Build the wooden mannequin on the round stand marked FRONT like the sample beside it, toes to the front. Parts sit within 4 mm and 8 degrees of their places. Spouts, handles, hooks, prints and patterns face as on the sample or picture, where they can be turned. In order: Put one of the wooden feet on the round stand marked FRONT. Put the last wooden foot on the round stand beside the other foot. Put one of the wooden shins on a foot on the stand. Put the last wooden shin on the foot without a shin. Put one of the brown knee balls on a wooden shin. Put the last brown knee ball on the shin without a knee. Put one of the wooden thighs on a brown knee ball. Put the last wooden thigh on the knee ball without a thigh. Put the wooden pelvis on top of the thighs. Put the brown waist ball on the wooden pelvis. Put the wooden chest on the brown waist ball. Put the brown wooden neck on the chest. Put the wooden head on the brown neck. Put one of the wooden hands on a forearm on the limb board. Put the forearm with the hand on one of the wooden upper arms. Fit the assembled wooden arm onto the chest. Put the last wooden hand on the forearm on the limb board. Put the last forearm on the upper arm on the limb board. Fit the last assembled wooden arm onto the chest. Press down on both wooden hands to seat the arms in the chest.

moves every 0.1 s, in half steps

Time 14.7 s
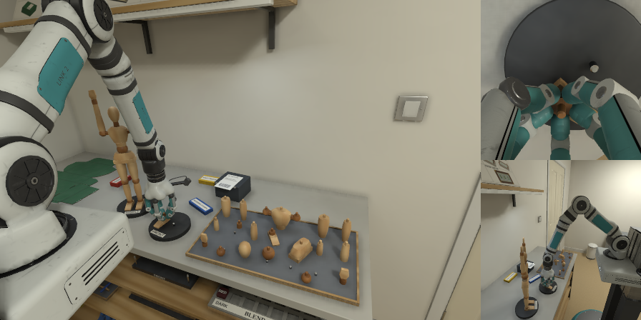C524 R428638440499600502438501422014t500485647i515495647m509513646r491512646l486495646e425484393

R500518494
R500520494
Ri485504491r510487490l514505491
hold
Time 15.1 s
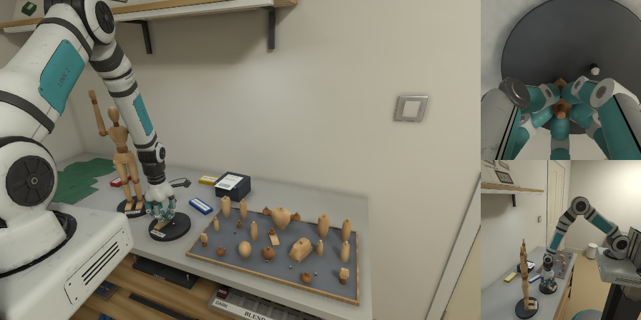C524 R428639440499600503438502422014t500485647i514495646m509512646r490512646l486495646e425485394

Ri484505491m491488492r510487491l515505491
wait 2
R501502498
R501496498
R501496498
R501496498
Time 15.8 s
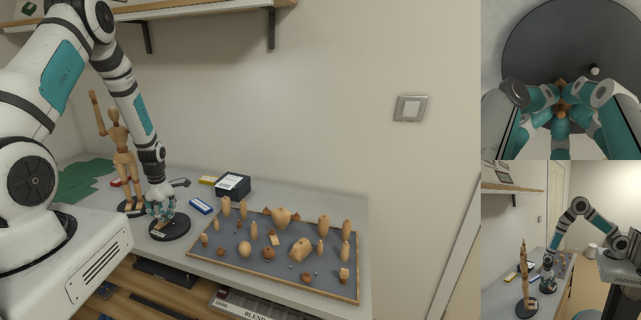C524 R428639440499600502438501422015t500485647i514495647m509513646r490512646l486495646e425485394

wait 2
Rt500506497i492503496m495493496r505493496l508503496
Rt500501500i499500500m500499500r500499500l501500500
Rt500499500i501500500m500501500r500501500l499500500
Rm500501500r500501500
Rt500499499i501500499m500501499r500501499l499500499
Rt500499499m501501499r499501499
Rt500495499i505498499m503504499r497504499l496498499
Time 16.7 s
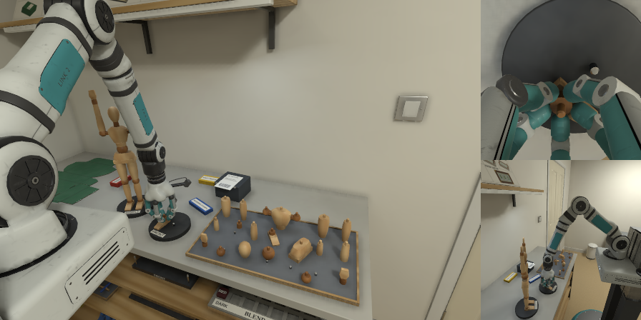C524 R428639440499600502438501422019t500483647i517495647m510515646r489514647l483495647e425485394

Rt500494500i505498500m504504500r497504500l495498500
Rm503503500r498503500
Rt500498500
hold
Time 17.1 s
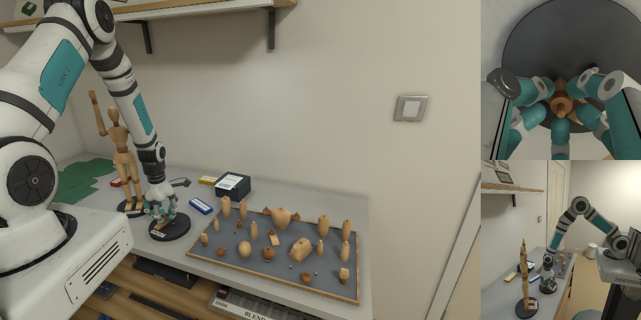C524 R428639440499600502438501422029t500478646i521493647m514518646r487518646l479493647e425485394

Rm500500501
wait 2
R508482498t500498500i501500500m500501500r499502500l499500500
R519468495
R546464487500504500500
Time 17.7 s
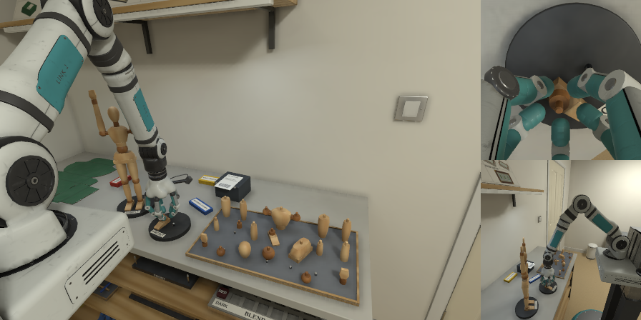C524 R431635440499600502438502422031t500476646i522493647m514519647r486519646l478493647e425482392

R573470480500508500500l499500500
R595476476500512500500
R605478473498516501500
R606480472498518501500
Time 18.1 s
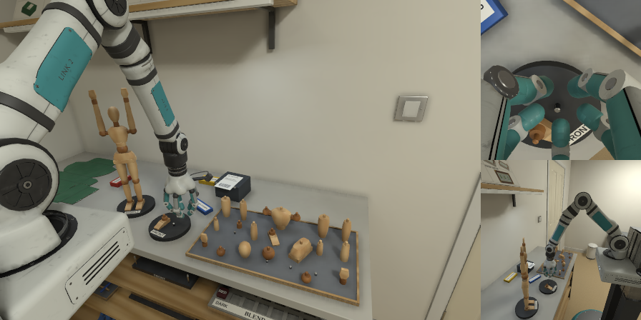C524 R448631436499600502432501427032t500476646i522493647m514519647r486520646l477493647e436478387

R606482472499518498500
R606484472499518498500
R606482472499520498500
R607482474500522500500
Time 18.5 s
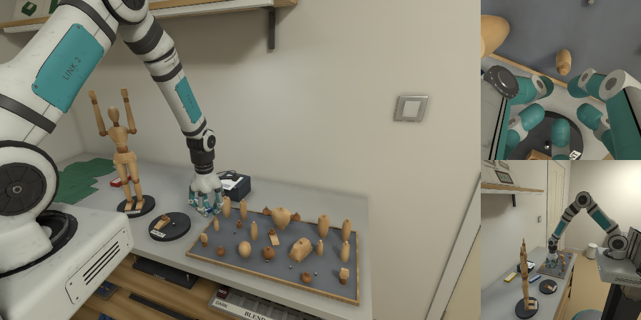C524 R474626430500600502421501439032t500476646i522493647m514519647r486520646l477493647e447477381

R606482472498522501500
R606484472498520499500
R606484472498520499500
R606482472499520498500
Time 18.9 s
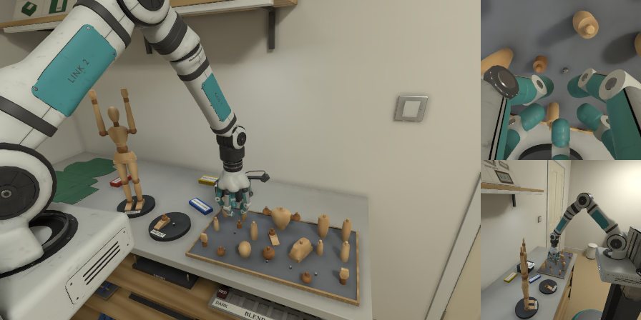C524 R497623424499600501412500452032t500476646i522493647m514519647r486520646l477493647e458479376

R606482472499520498500
R605488473499518498500
R601500476498516499500
R581522479500512500500
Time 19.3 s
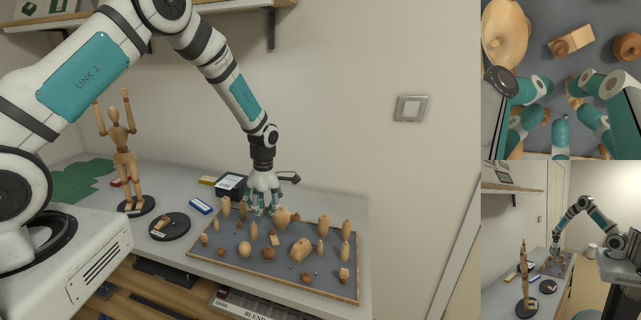C524 R519622419500600500407500464032t500476646i522493647m514519647r486520646l477493647e468483372

R554542485500510500500
R527546492
R508536498
R498520499
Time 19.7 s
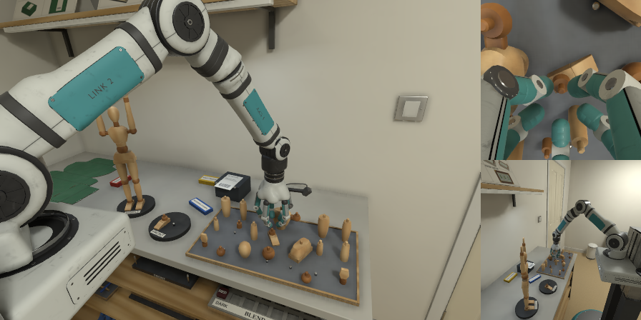C524 R524631418499600500406499467032t500476646i522493647m514519647r486520646l477493647e474491373

hold
hold
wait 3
R498498499
R496498499
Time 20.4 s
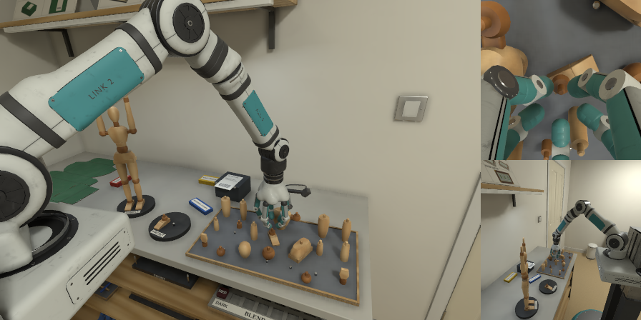C524 R524631418500600500406500467032t500476646i522493647m514519647r486520646l477493647e474491374

hold
hold
hold
R498510499
R498522499500498500500
